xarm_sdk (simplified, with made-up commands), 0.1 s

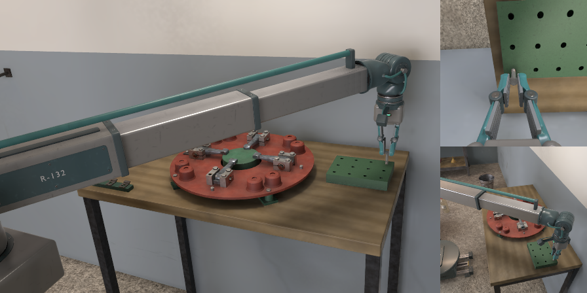R 860 -642 893, 0 0 -100, 0 100 0, 12. Camera -374 -805 1468, 80 44 -41, 45 -89 -9
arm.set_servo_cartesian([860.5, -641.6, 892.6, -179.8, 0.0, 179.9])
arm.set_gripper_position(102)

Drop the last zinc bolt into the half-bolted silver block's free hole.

arm.set_servo_cartesian([853.2, -630.8, 940.6, -179.8, 0.0, 179.9])
arm.set_gripper_position(0)
